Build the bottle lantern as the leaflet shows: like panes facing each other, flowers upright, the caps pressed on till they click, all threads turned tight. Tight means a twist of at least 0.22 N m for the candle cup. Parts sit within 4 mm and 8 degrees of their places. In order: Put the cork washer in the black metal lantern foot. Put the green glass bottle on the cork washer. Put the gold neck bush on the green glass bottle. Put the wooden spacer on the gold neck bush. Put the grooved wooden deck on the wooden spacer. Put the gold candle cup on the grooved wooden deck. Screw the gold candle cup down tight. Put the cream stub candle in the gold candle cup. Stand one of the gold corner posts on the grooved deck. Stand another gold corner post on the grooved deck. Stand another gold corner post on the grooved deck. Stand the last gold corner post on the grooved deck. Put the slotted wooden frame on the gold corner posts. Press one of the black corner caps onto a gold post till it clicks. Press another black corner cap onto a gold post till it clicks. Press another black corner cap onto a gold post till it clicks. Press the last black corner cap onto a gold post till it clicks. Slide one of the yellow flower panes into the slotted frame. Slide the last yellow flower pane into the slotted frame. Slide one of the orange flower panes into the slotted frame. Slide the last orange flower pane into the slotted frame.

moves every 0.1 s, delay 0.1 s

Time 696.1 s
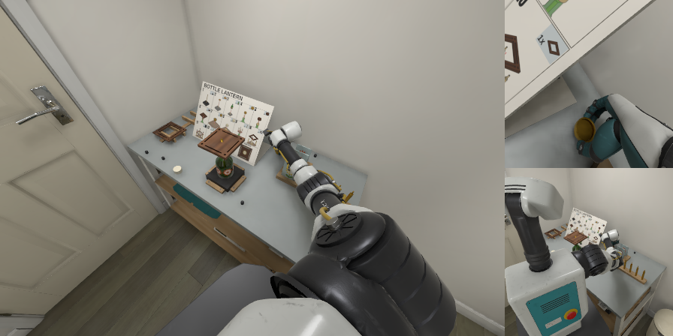C550 R544665421500600500505500600038t515518624i524572625m506571625r490540561l479540555e553609316 E459546

R483470462500491499500i498489498r500501497l500500498
R478469456500489499500l500501498
R475469453500488499500
R469468452499486499500i499488497r499501498l500501499
R463469458499484499500
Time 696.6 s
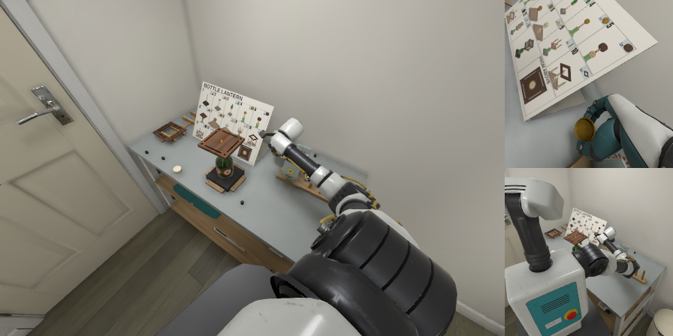C550 R535649403503600502488498599038t515518624i523572626m506571625r490541557l479541552e574608307 E459546

R456474476499482501500
R452480495499480502500t502522495r500502499l500501499
R455489513498482503500
R463495521498485502500
R478499517499491501500
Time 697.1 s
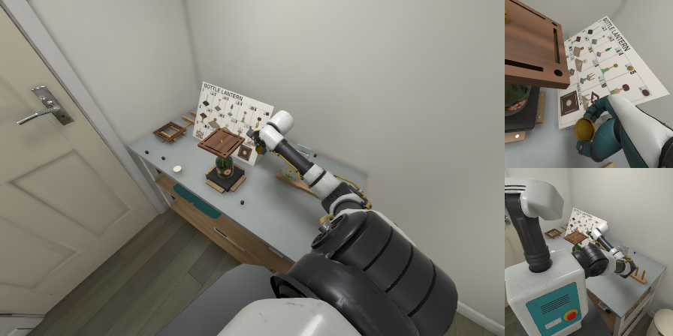C550 R515640397501600500460500592038t515518624i524571625m506570625r490543556l478542551e570610308 E459546

R490498508
R499498501
hold
hold
hold
